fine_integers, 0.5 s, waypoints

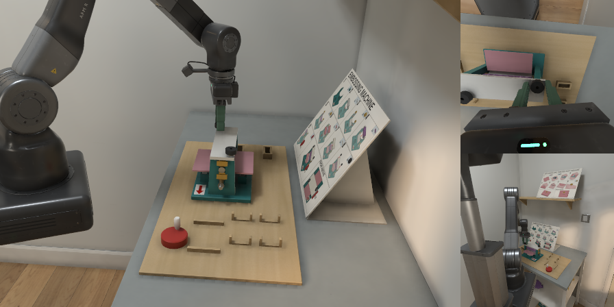R 530 81 149, 0 1 -100, 25 97 1, 33. Base. Camera 153 -971 600, 33 84 -44, 94 -35 3
52994,8064,14898,-3922,-31162,-94,3303,0,0,0

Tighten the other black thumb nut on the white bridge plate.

53043,8082,14857,11994,-29038,-45,3303,-3,-7,-2
